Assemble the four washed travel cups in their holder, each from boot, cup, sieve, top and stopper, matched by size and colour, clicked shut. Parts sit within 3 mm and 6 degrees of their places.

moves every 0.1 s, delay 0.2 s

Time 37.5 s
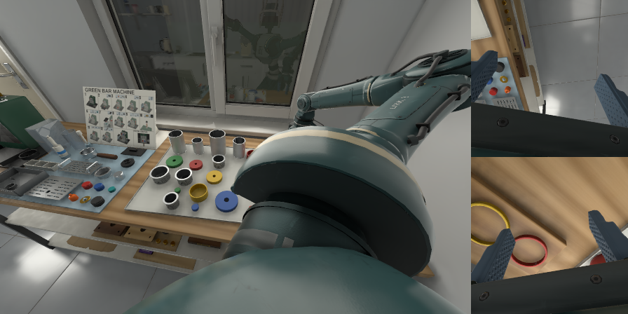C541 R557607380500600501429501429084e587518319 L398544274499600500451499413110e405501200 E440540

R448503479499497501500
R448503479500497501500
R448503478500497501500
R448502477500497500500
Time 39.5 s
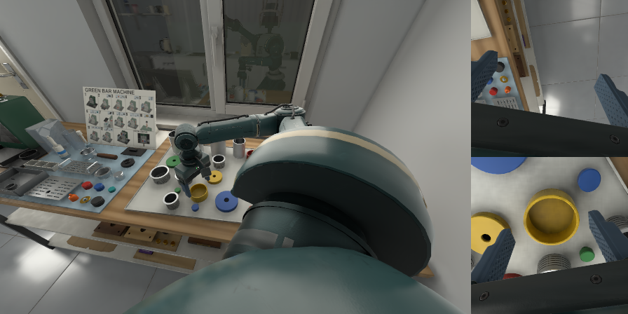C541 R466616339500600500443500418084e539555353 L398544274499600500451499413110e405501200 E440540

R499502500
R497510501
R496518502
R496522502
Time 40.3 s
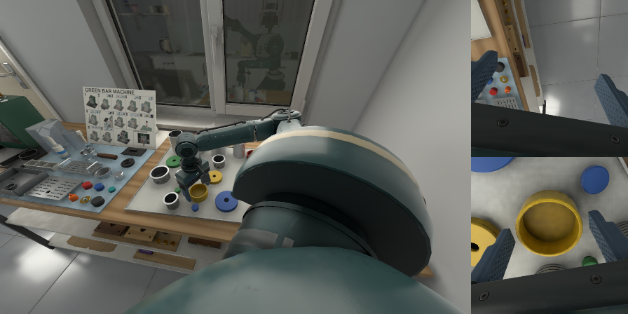C541 R464624340500600500443500418084e537558353 L398544274499600500451499413110e405501200 E440540

R500500500500500500474
hold
hold
hold
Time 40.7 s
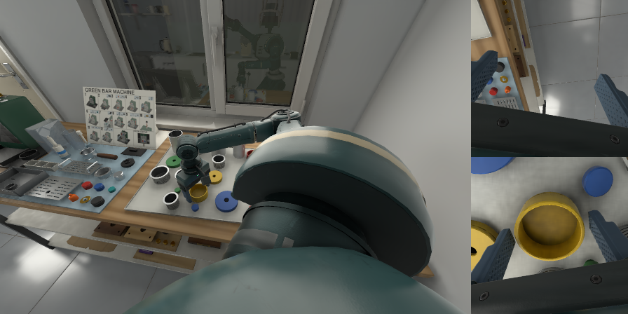C541 R464625340500600500443500418079e538559353 L398544274499600500451499413110e405501200 E440540

hold
hold
R500498500
R502491501
R508483505
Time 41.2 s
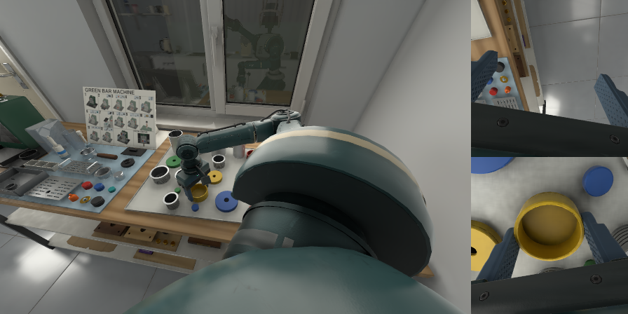C541 R464625340500600500443500418069e538559353 L398544274499600500451499413110e405501200 E440540

R523479512500501500500
R537480520
R547485525500502500500
R550491526
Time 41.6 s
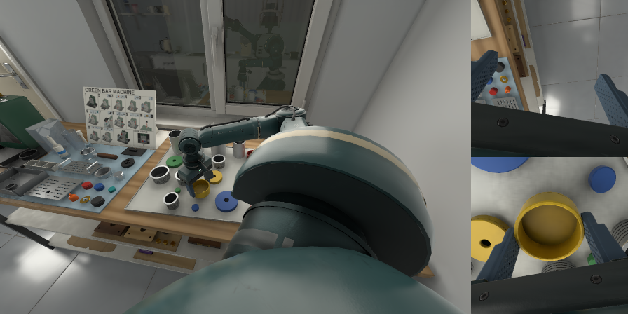C541 R471618343500600500442500419069e547551352 L398544274499600500451499413110e405501200 E440540

R551496526500502500500
R551498527
R552498528500502499500e533468478
R552497527e527473478
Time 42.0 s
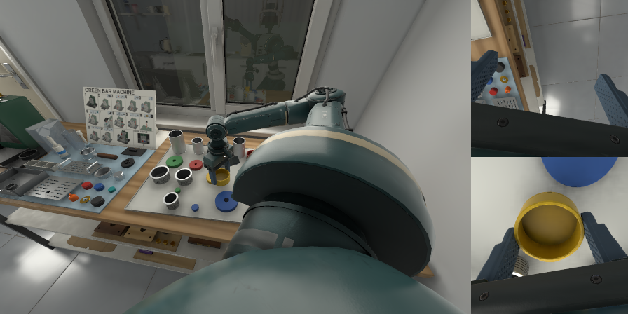C541 R491615354499600500440500420069e564536345 L398544274499600500451499413110e405501200 E440540

R551497527500502500500e523475478
R550498526e519478480
R551498527500502499500e517482481
R551497527
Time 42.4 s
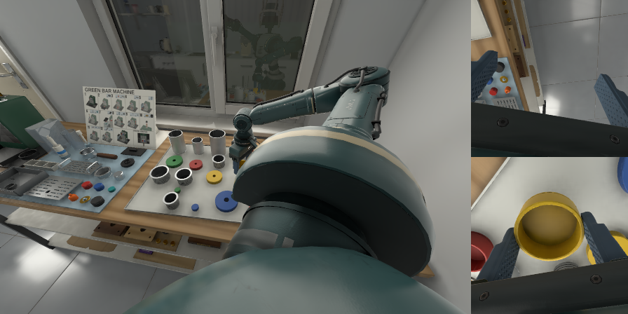C541 R509613365500600500438500421069e572527338 L398544274499600500451499413110e405501200 E440540

R552497527500502499500
R551497527
R552498526500502500500
R551498526
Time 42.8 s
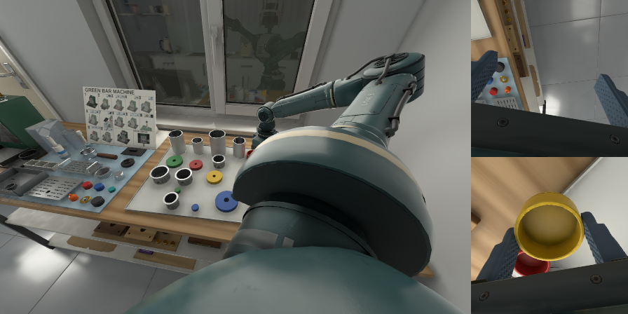C541 R533613377500600500436500423069e579521330 L398544274499600500451499413110e405501200 E440540

R551497527
R550498526500501499500
R551498526500502499500
R550499526
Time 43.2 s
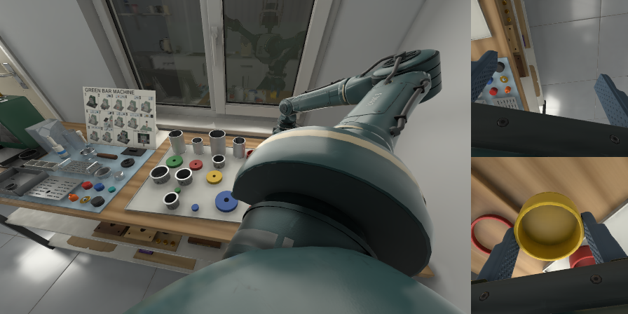C541 R554612389500600500435500424069e581521329 L398544274499600500451499413110e405501200 E440540

R550501526501502500500
R546505524
R532510517
R518512510500501499500
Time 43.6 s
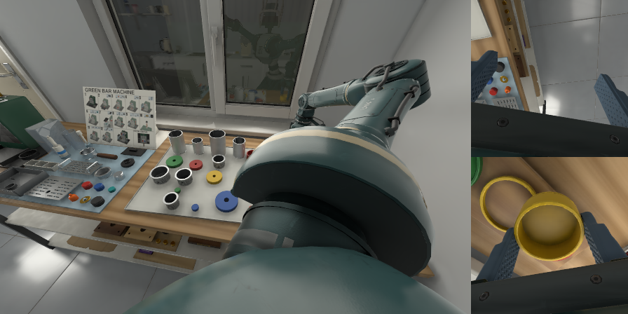C541 R572612399500600500433499426069e580525331 L398544274499600500451499413110e405501200 E440540

R507508504
hold
hold
hold
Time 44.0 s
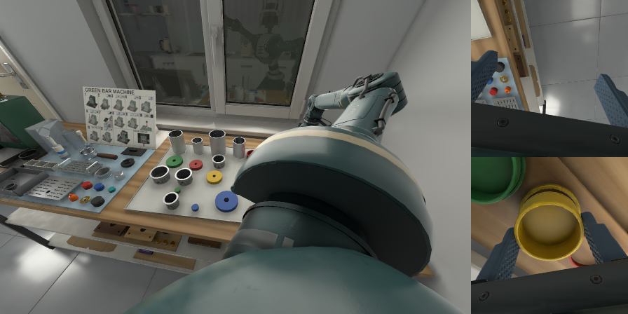C541 R581616404500600500432500427069e577531335 L398544274499600500451499413110e405501200 E440540

R499504501
R498509501
R498511501
R499510501
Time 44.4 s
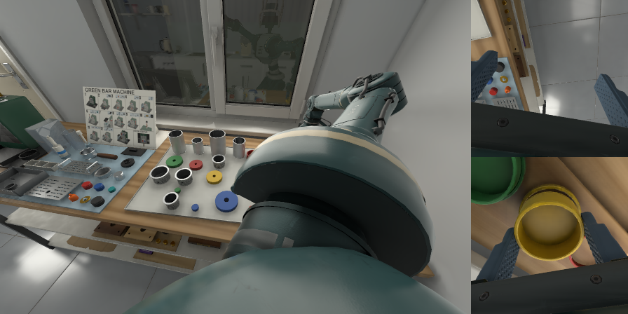C541 R581616404500600500432500427069e577531335 L398544274499600500451499413110e405501200 E440540

R500510500
R500510500
hold
R500502500
